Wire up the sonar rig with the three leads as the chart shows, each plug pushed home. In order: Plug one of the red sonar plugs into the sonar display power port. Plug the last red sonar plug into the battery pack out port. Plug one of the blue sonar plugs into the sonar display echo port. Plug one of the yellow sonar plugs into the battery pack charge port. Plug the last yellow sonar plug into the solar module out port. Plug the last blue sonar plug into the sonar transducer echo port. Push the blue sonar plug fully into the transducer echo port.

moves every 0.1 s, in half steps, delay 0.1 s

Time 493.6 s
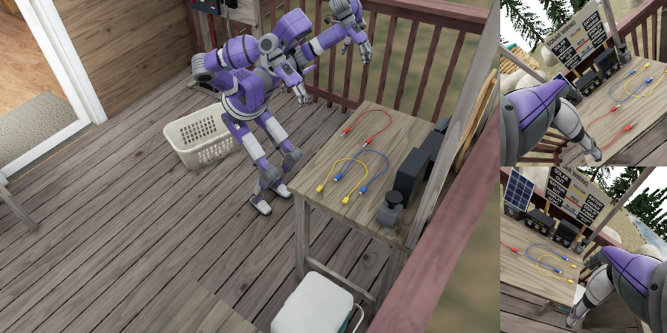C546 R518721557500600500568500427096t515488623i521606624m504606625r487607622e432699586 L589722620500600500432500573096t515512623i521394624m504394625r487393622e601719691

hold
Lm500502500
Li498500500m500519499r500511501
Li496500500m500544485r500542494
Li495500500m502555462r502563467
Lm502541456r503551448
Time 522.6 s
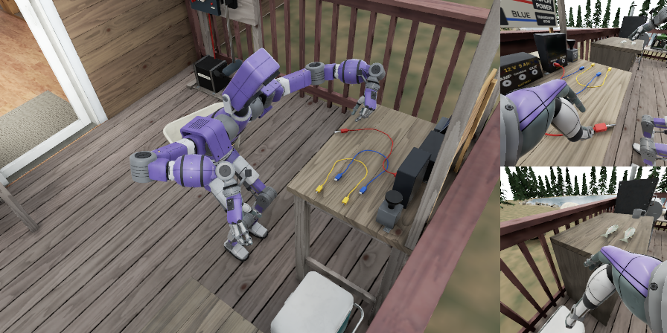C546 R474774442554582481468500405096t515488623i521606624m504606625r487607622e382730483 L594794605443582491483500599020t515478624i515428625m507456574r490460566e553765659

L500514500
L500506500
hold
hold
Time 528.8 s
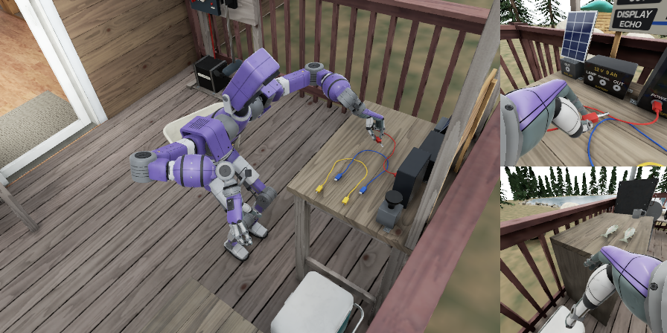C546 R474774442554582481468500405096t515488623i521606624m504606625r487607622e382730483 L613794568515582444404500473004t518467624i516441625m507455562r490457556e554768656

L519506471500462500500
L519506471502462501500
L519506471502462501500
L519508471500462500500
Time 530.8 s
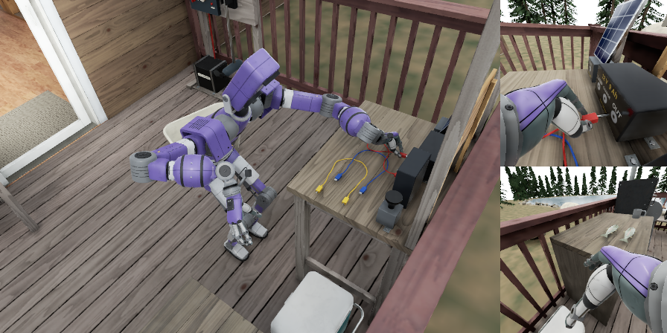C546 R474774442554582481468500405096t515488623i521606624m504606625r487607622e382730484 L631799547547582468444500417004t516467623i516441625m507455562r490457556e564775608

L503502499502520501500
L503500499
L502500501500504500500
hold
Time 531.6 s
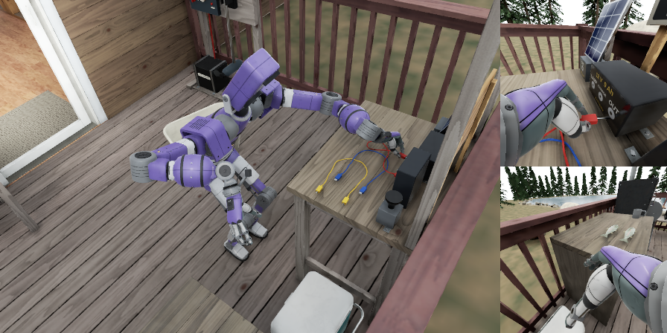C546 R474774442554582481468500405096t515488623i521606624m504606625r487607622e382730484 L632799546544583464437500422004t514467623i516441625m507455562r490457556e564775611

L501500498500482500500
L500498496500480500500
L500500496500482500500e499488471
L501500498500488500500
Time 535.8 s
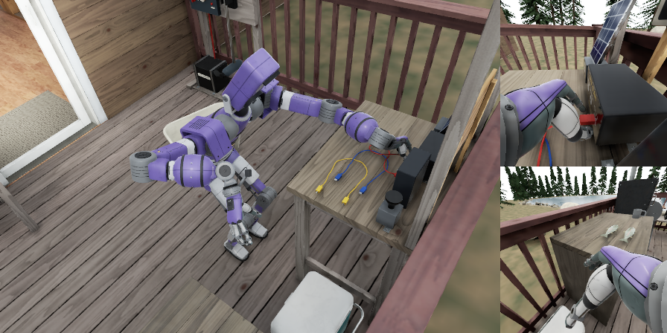C546 R474774442554582481468500405096t515488623i521606624m504606625r487607622e382730483 L639797540550583474454500411021t514478624i515428625m506455571r490460565e562770593

L471454538500506500500r500500501
L469458556500512500500e516496590
L467466582500520500500m500500501e513498621
L471476598500526500500e503502641
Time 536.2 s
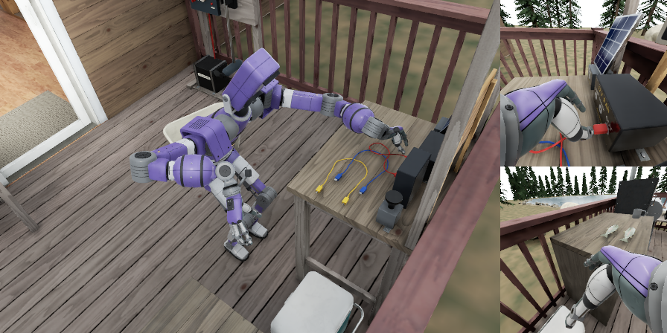C546 R474774442554582482468500405096t515488623i521606624m504606625r487607622e382730483 L632788550548582471448500415020t515478624i515429625m507456574r490460566e565769612

L474486602499530502500e489502643
L475490603499530502500e474494646
L475490603499530502500
L475490604499532502500
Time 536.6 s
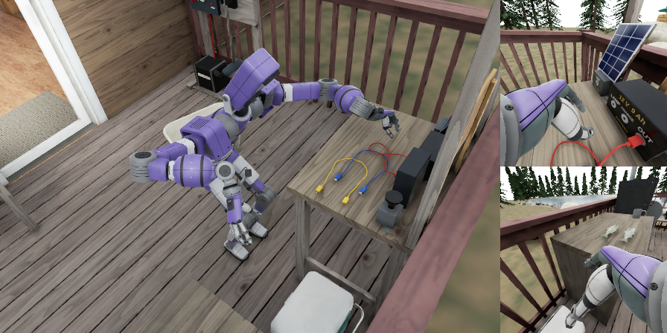C546 R474774442554582482468500405096t515488623i521606624m504606625r487607622e382731484 L626785572541582461431500428020t515478624i515429625m506457574r490460566e561768643

L475490604500532500500
L474490606500532500500
L475490603499532502500
L475490603499532502500
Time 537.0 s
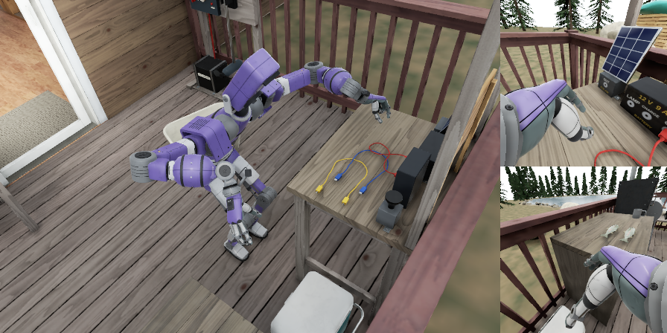C546 R474774442555582482468500405096t515488623i521606624m504606625r487607622e382730484 L621783594531582452416500446020t515478624i515429625m506457574r490460566e544759670

L475490603500532500500
L475490603500532500500e401450564
L476488605499530502500e410462548
L476488605497530501500
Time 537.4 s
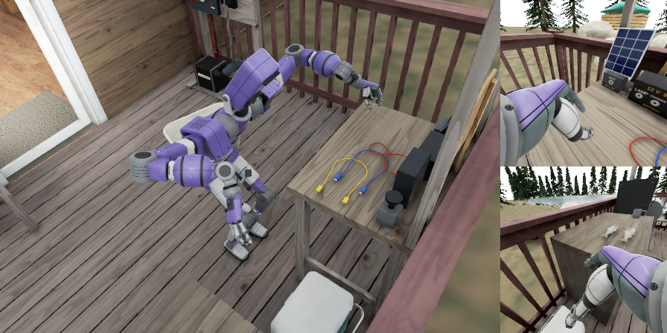C546 R474774442554582482468500405096t515488623i521606624m504606625r487607622e381730484 L615781616519582447406500467020t515478624i515429625m506457574r490460566e523748684

L477490603498530499500
L479490595500528500500
L480492583500526500500
L483494569500524500500
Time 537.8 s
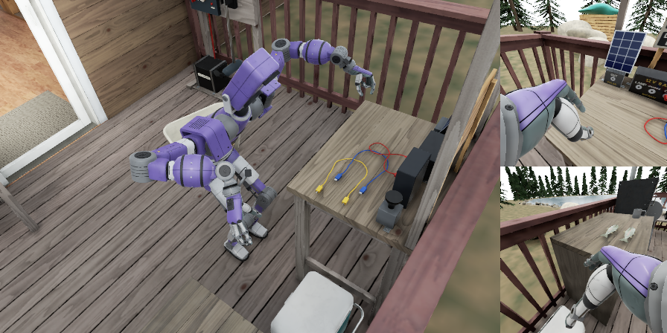C546 R474774442554582482468500405096t515488623i521606624m504606625r487607622e382730483 L610779637507582443401500487020t515478624i515429625m506457574r490460566e511747689

L487496551500518500500
L492498529500512500500
L496498514
hold
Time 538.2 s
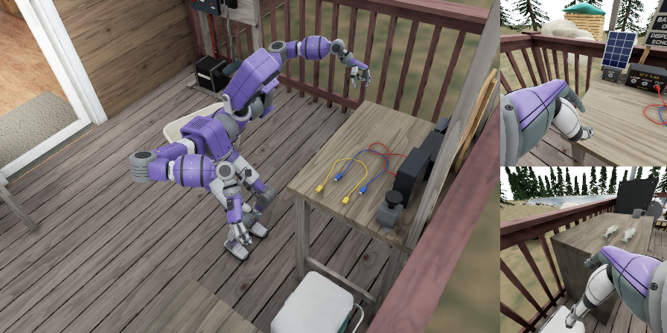C546 R474774442554582482468500405096t515488623i521606624m504606625r487607622e382730483 L607778647501582442400501499020t515478624i515429625m506457574r490460566e510750690

hold
hold
B499499496
B496496487
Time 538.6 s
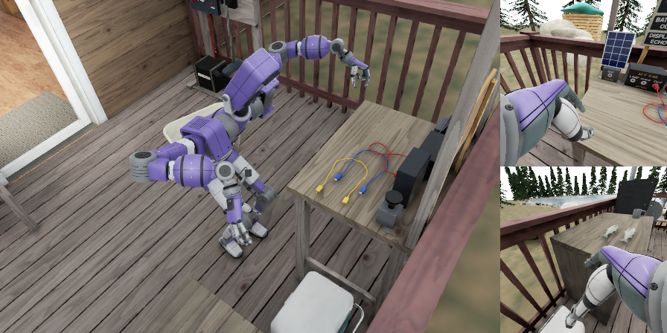C546 R474774442554582481468500405096t515488623i521606624m504606625r487607622e381730484 L607778646501582442400501500020t515478624i515429625m506457574r490460566e510750690

B493493474
B489490462
B486488451
B483485441
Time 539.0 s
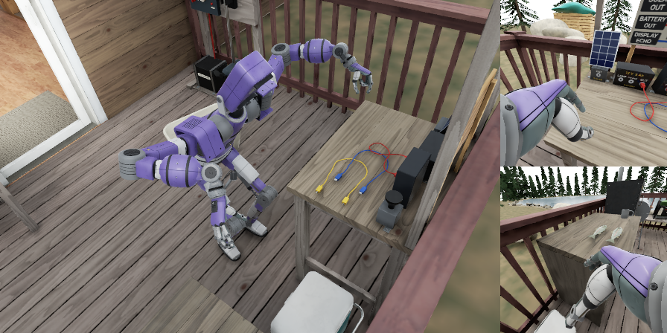C546 R452774439552582476458500409096t515488623i521606624m504606625r487607622e364730490 L606778628495582443401500510020t515478624i515429625m506457574r490460566e514750681

B481483433
B479482427
B479482426
B478482424
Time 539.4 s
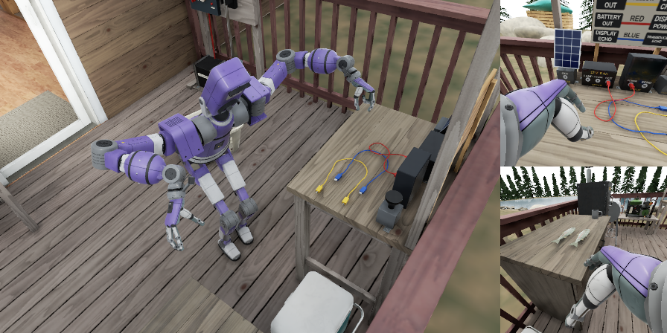C546 R407774440546582465440500420096t515488623i521606624m504606625r487607622e333730509 L599778592482582445405500531020t515478624i515429625m506457574r490460566e520750663

B479482426
B480483430
B482484436
B484485443
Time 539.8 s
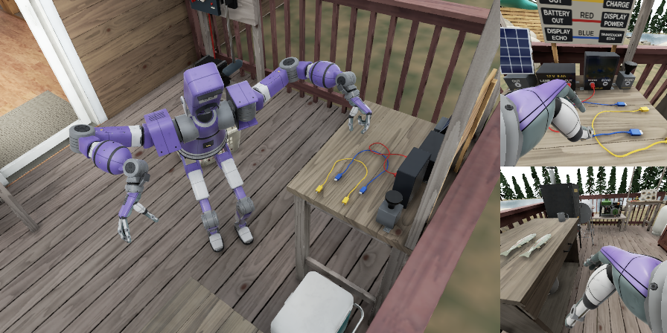C546 R364774451537582456424500435096t515488623i521606624m504606625r487607622e306730534 L583778558471582450414500551020t515478624i515429625m506457574r490460566e522750645

B487488453
B490491464
B493494475
B497497489
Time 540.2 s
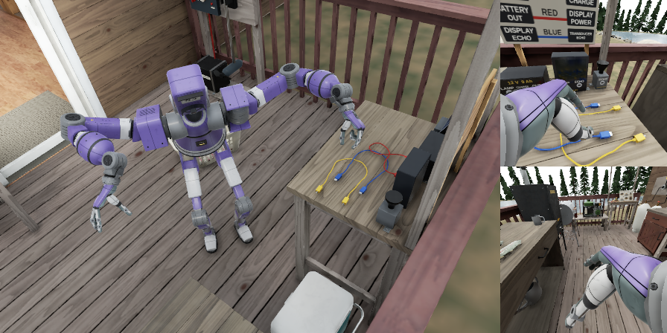C546 R342774460532582452417500444096t515488623i521606624m504606625r487607622e294730550 L572778542466582454420500560020t515478624i515429625m506457574r490460566e521750635

hold
hold
hold
hold
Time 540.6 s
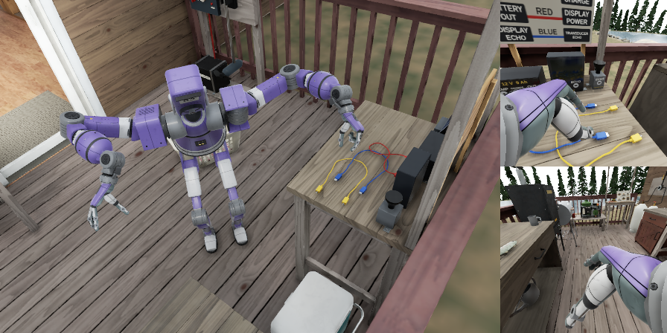C546 R342774460532582452417500445096t515488623i521606624m504606625r487607622e294730550 L572778541465582454420500561020t515478624i515429625m506457574r490460566e521750635

hold
hold
L501514498
L500530496
